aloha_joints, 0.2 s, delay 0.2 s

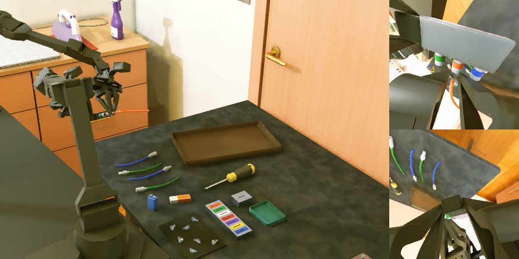R joints 77 24 82 -37 76 56, 279 -37 963, 57 -11 -81, -39 84 -39, 28. L joints 47 33 74 54 54 -42, 365 -46 961, -19 -75 -63, 83 22 -52, 13. Camera -416 -1369 1751, 57 66 -49, 76 -65 2
[0.813, 0.576, 1.298, 0.942, 0.947, -0.734, 0.19, 1.350, 0.420, 1.424, -0.645, 1.328, 0.981, 0.43]

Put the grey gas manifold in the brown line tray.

[0.844, 0.555, 1.315, 0.846, 0.876, -0.679, 0.04, 1.349, 0.420, 1.426, -0.645, 1.330, 0.982, 0.26]
